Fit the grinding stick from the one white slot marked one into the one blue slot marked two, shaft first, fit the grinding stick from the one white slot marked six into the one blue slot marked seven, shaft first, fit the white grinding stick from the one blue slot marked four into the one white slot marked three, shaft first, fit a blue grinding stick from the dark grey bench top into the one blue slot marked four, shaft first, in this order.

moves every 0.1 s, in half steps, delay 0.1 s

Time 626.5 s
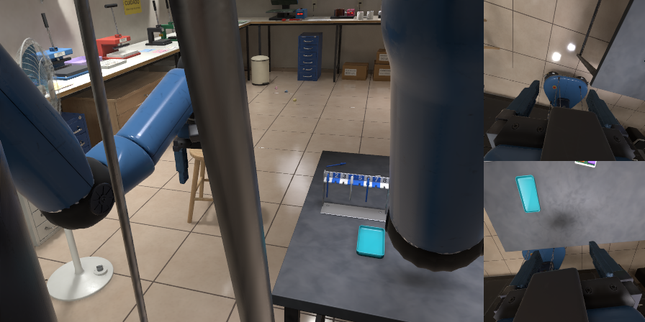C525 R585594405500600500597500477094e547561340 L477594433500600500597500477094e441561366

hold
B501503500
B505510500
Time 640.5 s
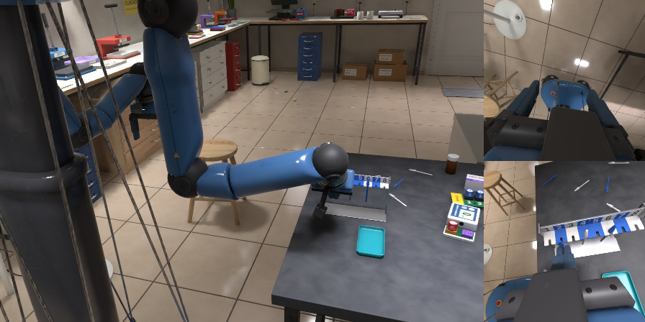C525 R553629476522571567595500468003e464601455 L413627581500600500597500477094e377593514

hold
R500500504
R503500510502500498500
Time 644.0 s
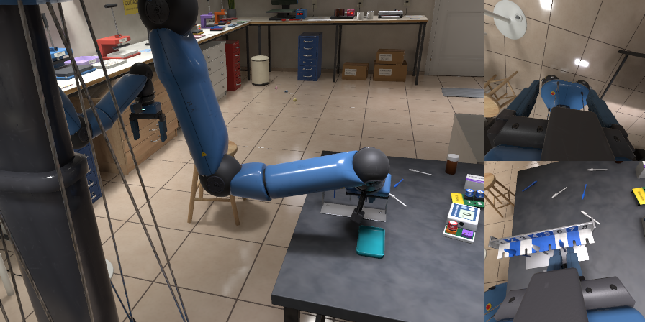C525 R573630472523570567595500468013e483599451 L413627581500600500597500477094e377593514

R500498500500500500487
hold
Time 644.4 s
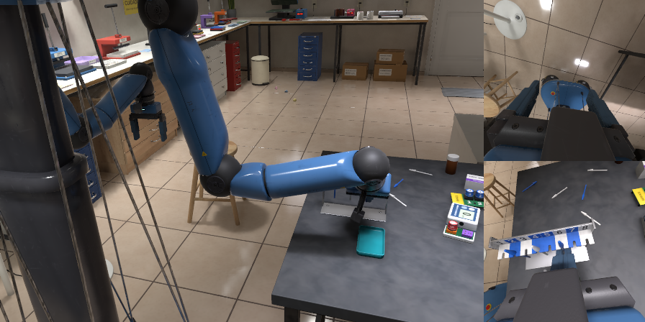C525 R573630472523570567595500468003e483599451 L413627581500600500597500477094e377593514

hold
hold
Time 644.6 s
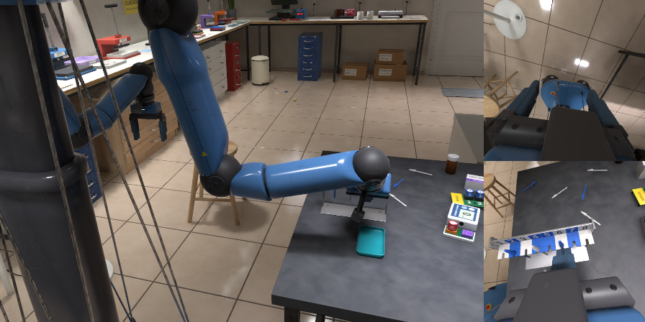C525 R573630472523570567595500468003e483599451 L413627581500600500597500477094e377593514

R498496498
R498494496
R495494490
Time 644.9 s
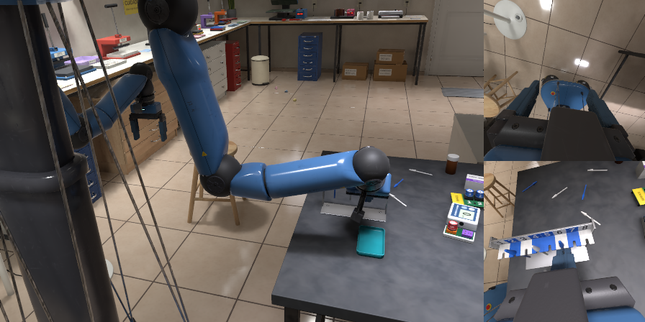C525 R573629472523570567595500468003e483599450 L413627581500600500597500477094e377593514

R495496484
R505498484
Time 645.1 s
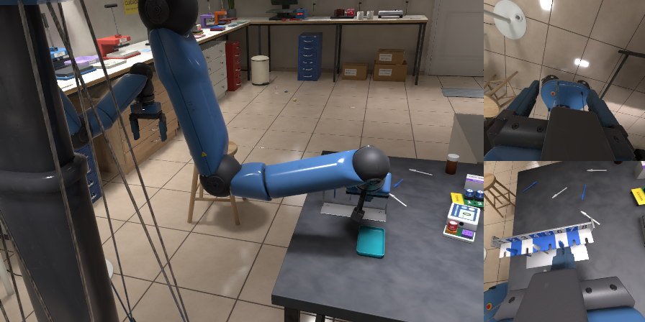C525 R573629471523570567595500468003e483599450 L413627581500600500597500477094e377593514

R515500483
R519500487
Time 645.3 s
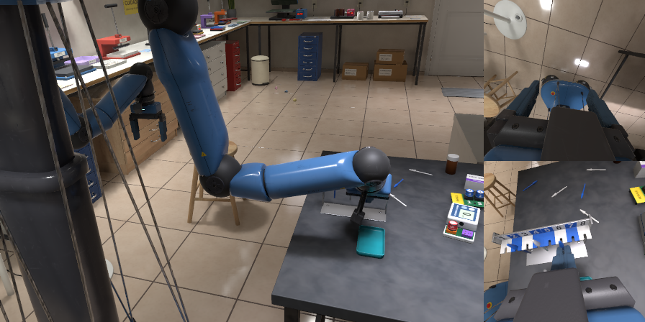C525 R573629470523570567595500468003e483599450 L413627581500600500597500477094e377593514

R519500492
R514500499498500500500
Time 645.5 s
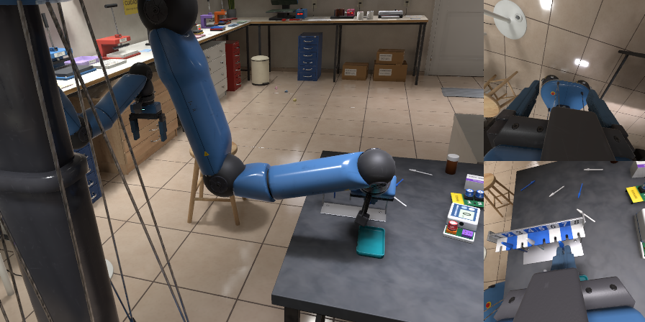C525 R575629468522570568595500468003e486598449 L413627581500600500597500477094e377593514

hold
R500498504
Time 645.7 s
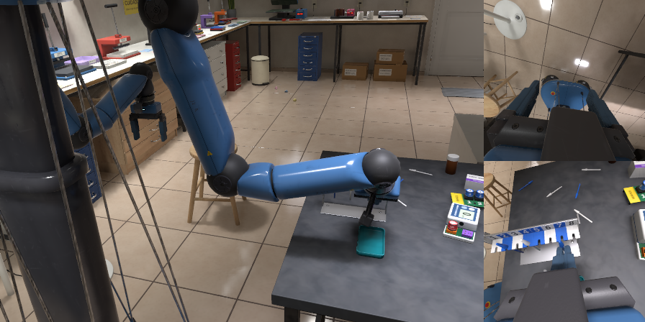C525 R577629468522571567595500468003e487598449 L413627581500600500597500477094e377593514

R500498504
hold
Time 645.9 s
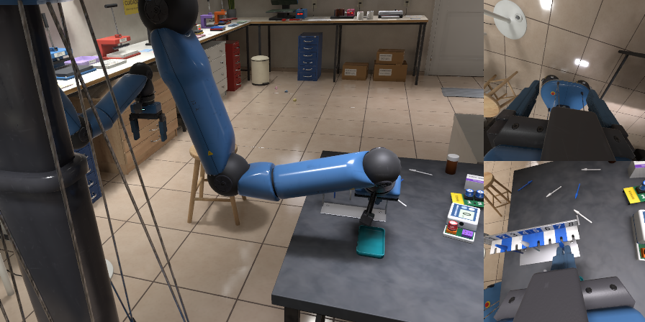C525 R577629468522571567595500468003e487598449 L413627581500600500597500477094e377593514

hold
R502500506
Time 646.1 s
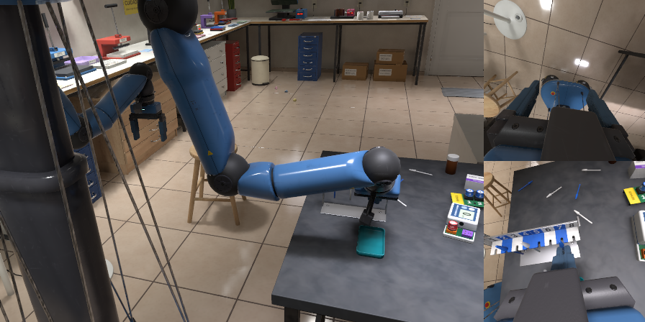C525 R577629468522571567595500468003e487598449 L413627581500600500597500477094e377593514

R505500510
R505500512
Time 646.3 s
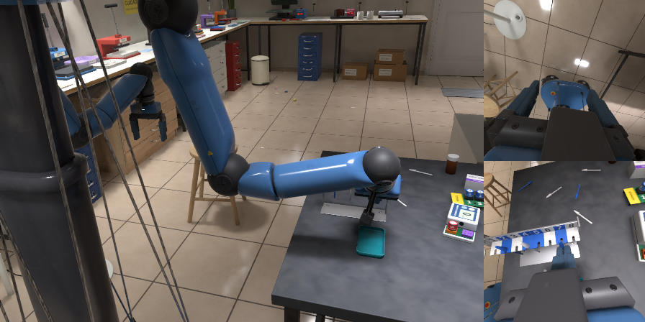C525 R577629469522571567595500468003e487598449 L413627581500600500597500477094e377593514

R503500512
R501504508
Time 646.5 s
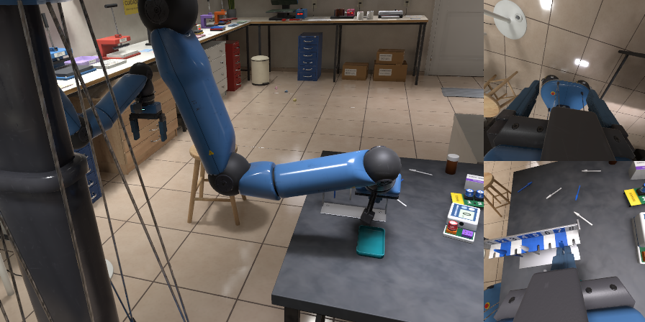C525 R578629470522571567595500468003e488598449 L413627581500600500597500477094e377593514

R500506502502500500510
hold
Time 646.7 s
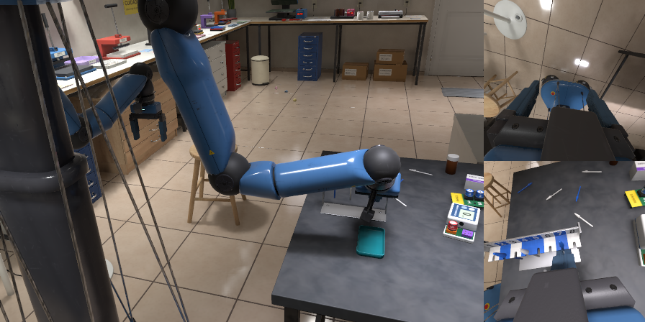C525 R578629471522571567595500468003e488598449 L413627581500600500597500477094e377593514

hold
hold
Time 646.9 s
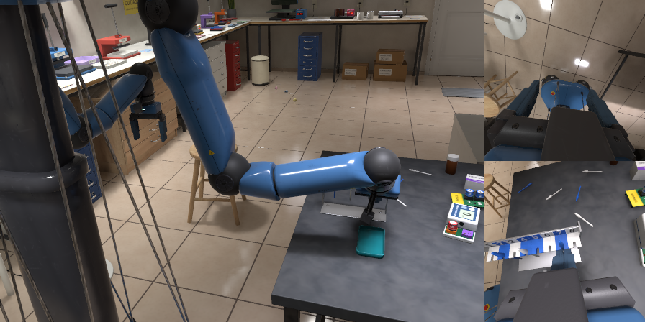C525 R578630471522570567595500468003e488598449 L413627581500600500597500477094e377593514

hold
hold
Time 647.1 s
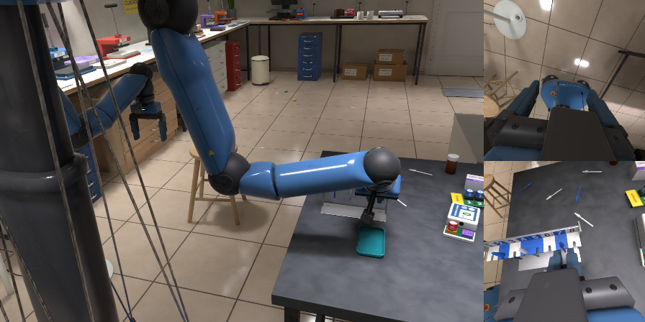C525 R578630471523570567595500468013e488598449 L413627581500600500597500477094e377593514

R497498490
R490498479
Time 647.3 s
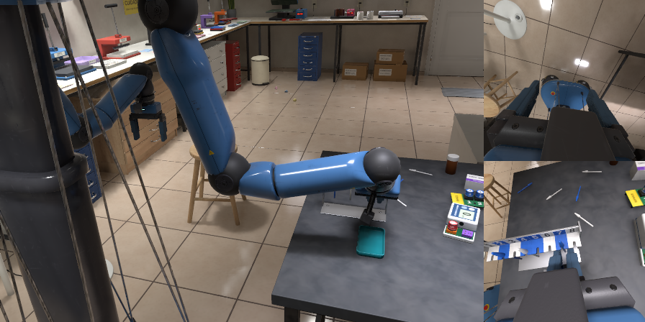C525 R578630471522570567595500468013e488598449 L413627581500600500597500477094e377593514

R476496478
R461496485
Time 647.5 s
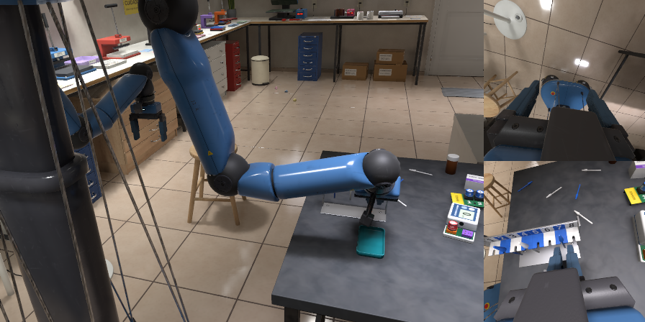C525 R576629468522570567595500468013e487598449 L413627581500600500597500477094e377593514

R446498502
R437500519
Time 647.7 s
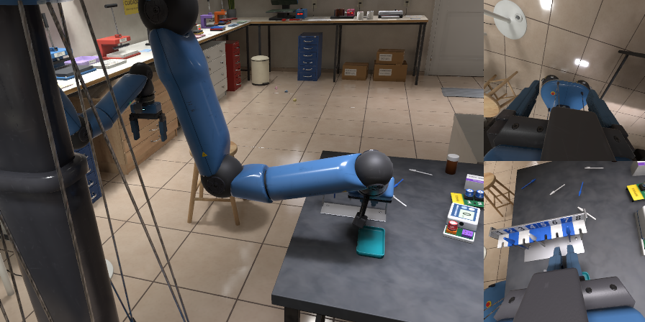C525 R571629467523570567595500468013e484599449 L413627581500600500597500477094e377593514

R451500518
R471500512
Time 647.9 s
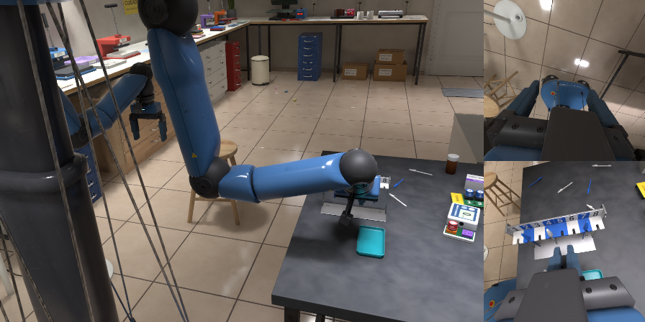C525 R565629469523570567595500468013e477600451 L413627581500600500597500477094e377593514

R489502509
R498502506 L500498498
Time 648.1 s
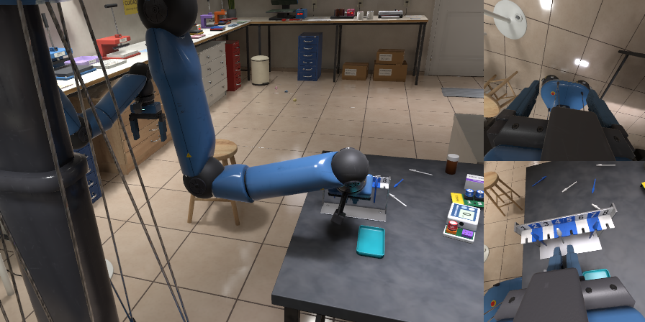C525 R562629471523570567595500468013e473601452 L413627581500600500597500477094e377593514

hold
hold
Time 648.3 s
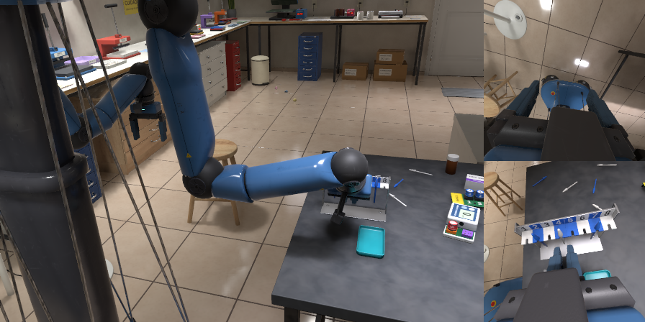C525 R562629471523570567595500468013e473601452 L413627581500600500597500477094e377593514

R500498500
hold
hold
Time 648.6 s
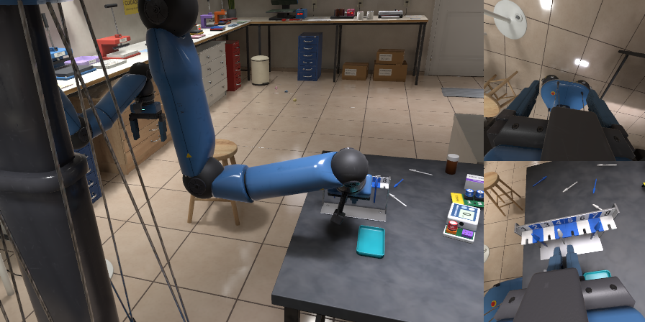C525 R562629471523570567595500468013e473601452 L413627581500600500597500477094e377593514

hold
R503500508
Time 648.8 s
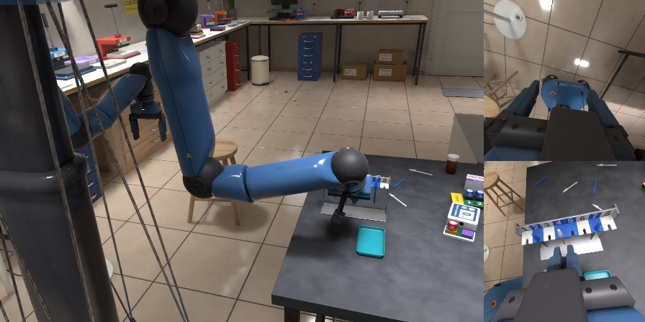C525 R562629471522570567595500468013e473601452 L413627581500600500597500477094e376593514

R505502516498500500500
R505502518
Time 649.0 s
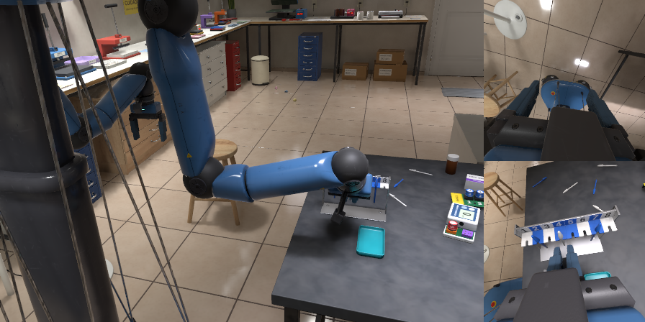C525 R563629472522570567595500468013e473601452 L413627581500600500597500477094e377593514

R505500516
R505500512
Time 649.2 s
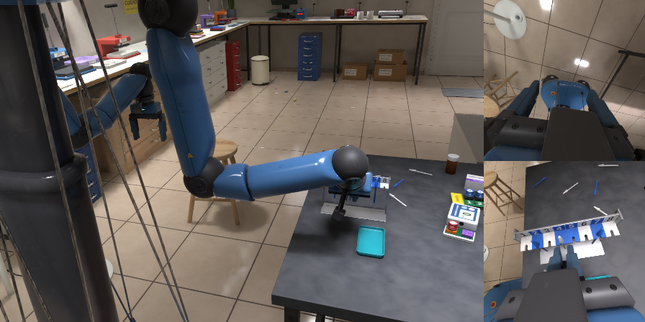C525 R563630474522571567595500468013e473601453 L413627581500600500597500477094e377593514

R502500506
hold
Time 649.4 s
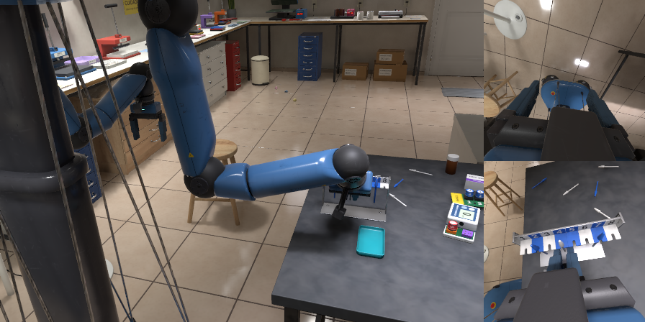C525 R564630475522571567595500468013e474601453 L413627581500600500597500477094e377593514

hold
R500500500500500500487
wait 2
R500498500
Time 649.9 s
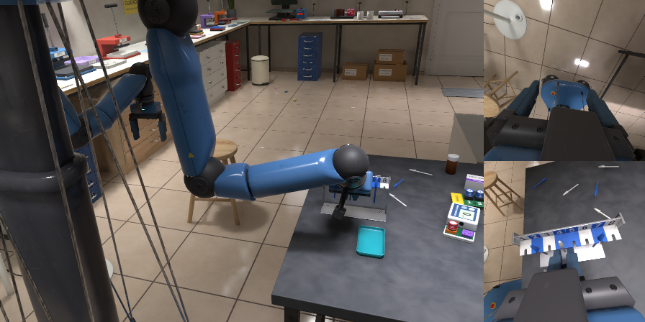C525 R564630476522571567595500468013e474601453 L413627581500600500597500477094e377593514

hold
hold
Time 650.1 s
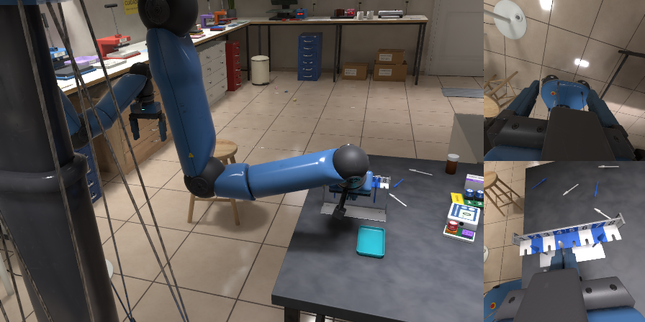C525 R564630476522571567595500468004e474601453 L413627581500600500597500477094e377593514

hold
hold
R498496498
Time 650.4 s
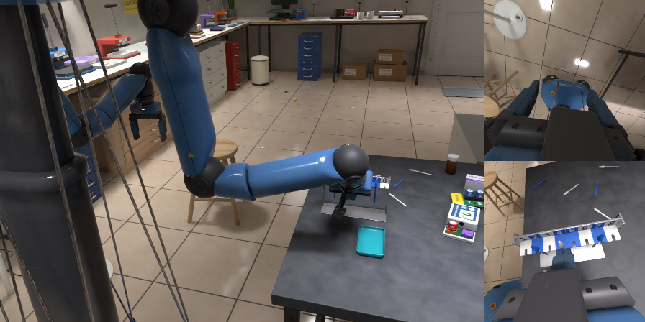C525 R564630476522571567595500468003e474601453 L413627581500600500597500477094e377593514

R498494496
R497496490
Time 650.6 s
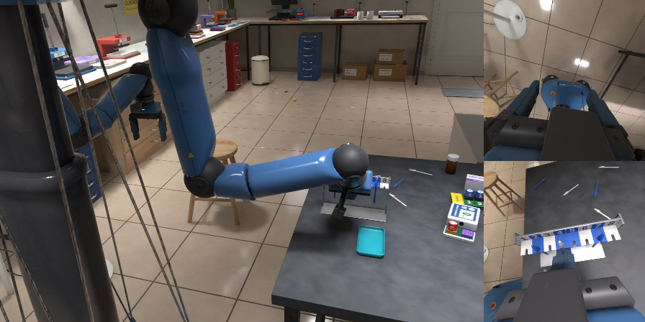C525 R564629475522571567595500468003e474601453 L413627581500600500597500477094e377593514

R493496485
R485498487
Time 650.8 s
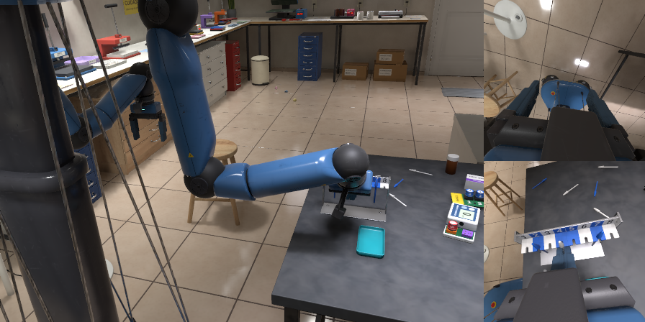C525 R563629474522571567595500468003e474601453 L413627581500600500597500477094e377593514

R480500496
R478500504
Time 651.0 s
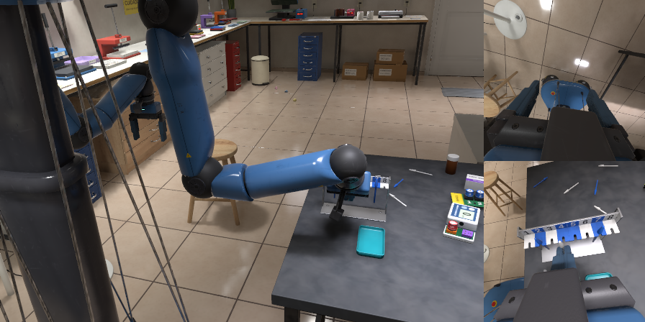C525 R561629473522571567595500468003e472601453 L413627581500600500597500477094e377593514

R478500506
R488500505
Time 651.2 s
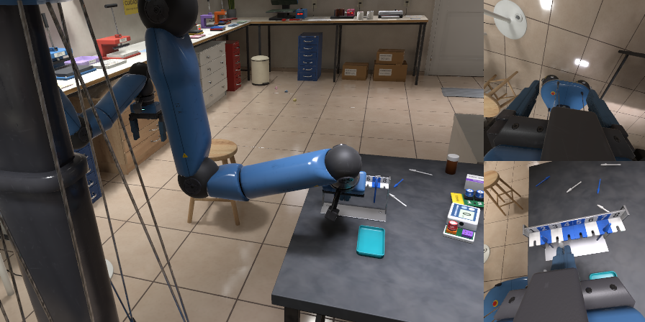C525 R559629473522571567595500468003e470601453 L413627581500600500597500477094e377593514

R496500504
R500500504
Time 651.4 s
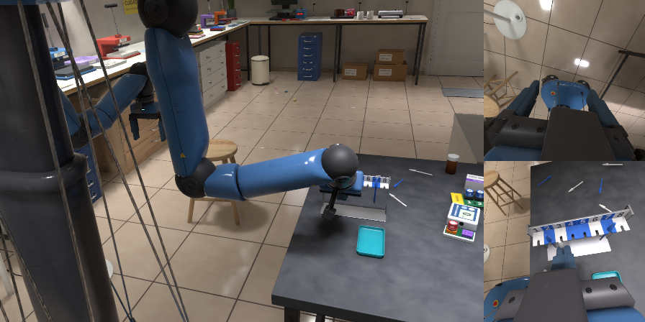C525 R558629474523571567595500468003e469601454 L412627581500600500597500477094e377593514

R502500504
hold
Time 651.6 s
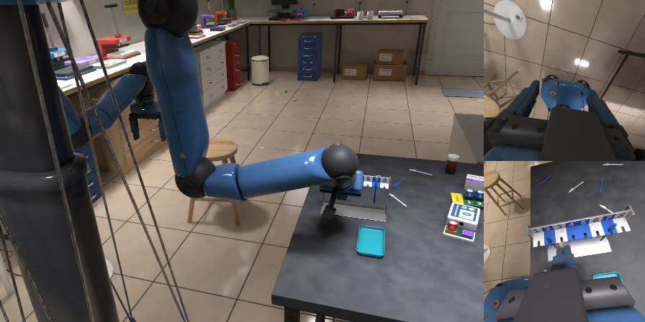C525 R558629474522571567595500468003e468601454 L413627581500600500597500477094e376593514

hold
L500500500
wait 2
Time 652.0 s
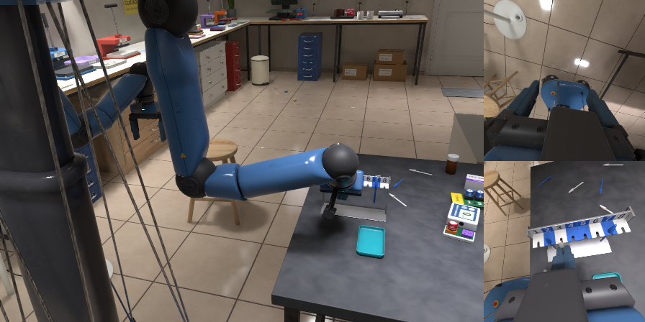C525 R558629475522571567595500468003e469601454 L413627581500600500597500477094e377593514

R500498506
R503498510
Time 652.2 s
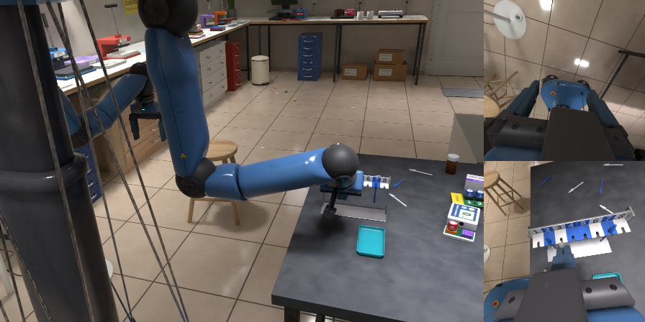C525 R558629475522571567595500468003e469601454 L413627581500600500597500477094e377593514

R503500512
R505502512
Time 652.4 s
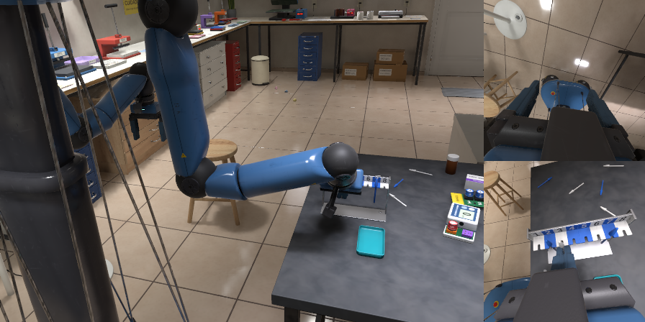C525 R559629476522571567595500468003e469601454 L413627581500600500597500477094e377593514

R503504508
R500504502502500500510
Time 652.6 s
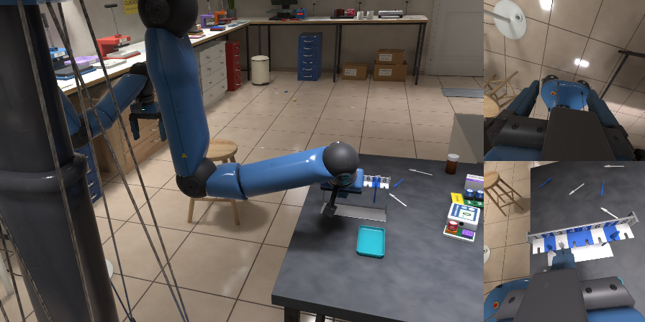C525 R559629477522571567595500468003e469601454 L413627581500600500597500477094e377593514

hold
hold
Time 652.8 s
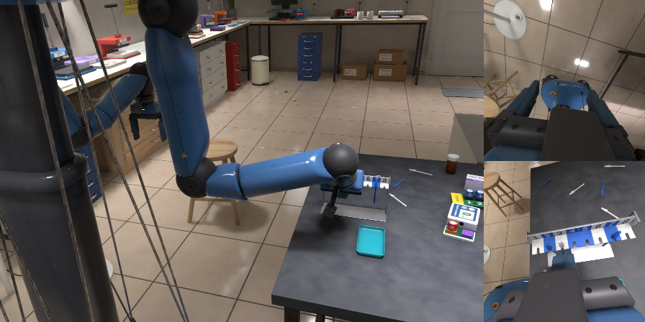C525 R559629477522571567595500468003e469601454 L413627581500600500597500477094e377593514

R500500500
hold
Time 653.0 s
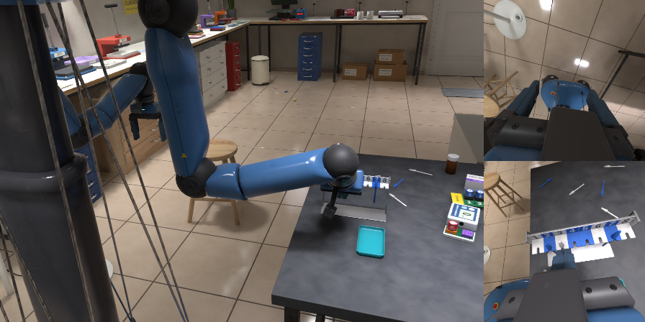C525 R559629477522570567595500468008e469601454 L413627581500600500597500477094e377593514

hold
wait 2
R495496486
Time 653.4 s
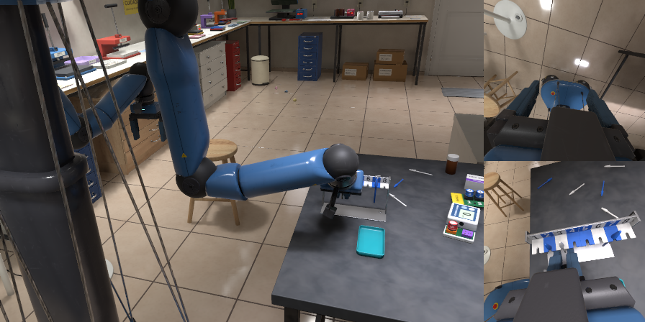C525 R559630477522570567595500468013e469601454 L413627581500600500597500477094e377593514

R492488475500500500517
R491470467498502502500
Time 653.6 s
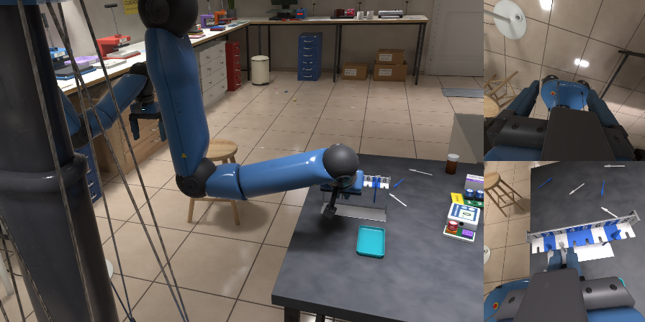C525 R559629476522570567595500468013e469601454 L413627581500600500597500477094e377593514

R493448466498504504521
R507422483496508506500
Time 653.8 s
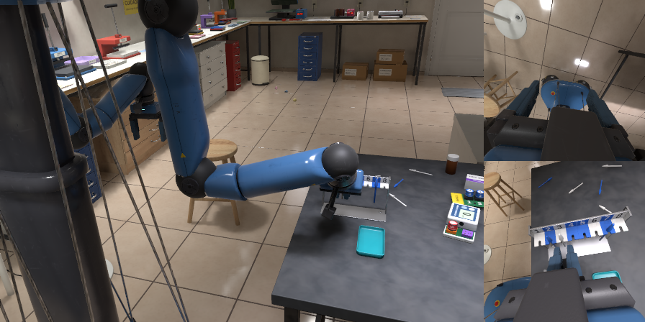C525 R558626473522571567595501468014e469601453 L413627581500600500597500477094e377593514

R527406506493510509500
R553420534491512511500
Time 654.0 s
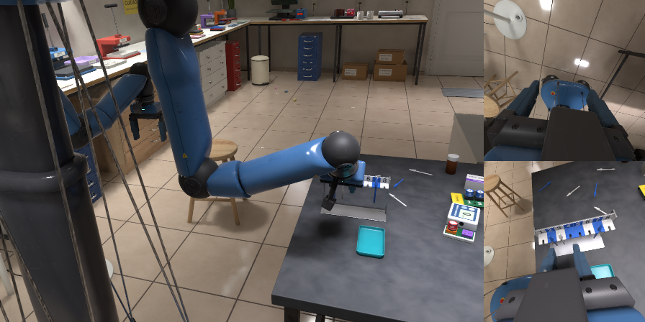C525 R558618470523572565594502465034e472601453 L413627581500600500597500477094e377593514

R572446555491516513500
R583478566489518513500
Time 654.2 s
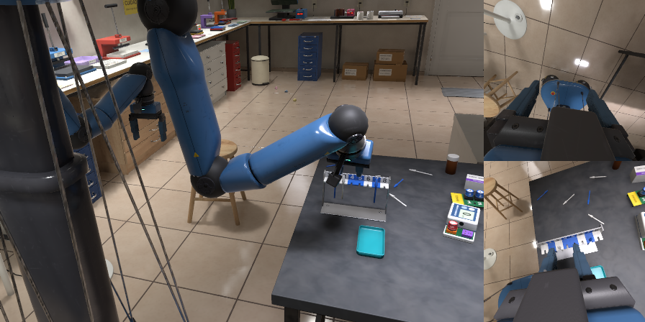C525 R563608474523575561592504460034e480600452 L412627581500600500597500477094e377593514

R586500572489516509500
R586516574490514505500
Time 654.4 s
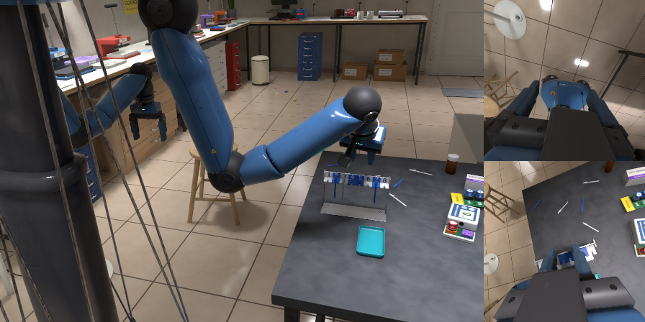C525 R573606481523579557588507454034e490597453 L413627581500600500597500477094e377593514

R584530572492514505500
R580540572492514503500
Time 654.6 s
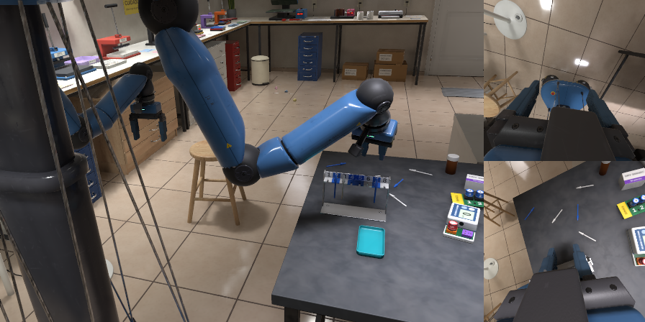C525 R582607489524582552586508449034e497595456 L413627581500600500597500477094e377593514

R578548570490514501500
R575556566492512499500
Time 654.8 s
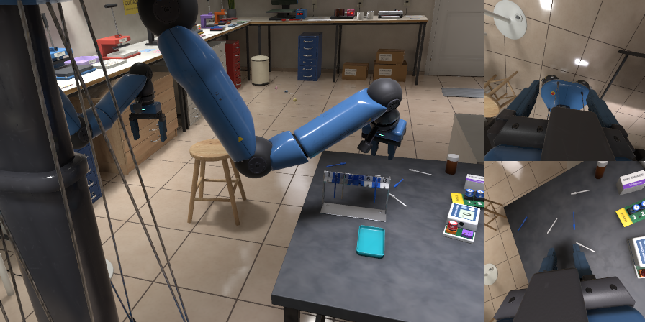C525 R591612497525584548583508444034e503592460 L413627581500600500597500477094e377593514

R573562563492512497500
R564568555494510496500
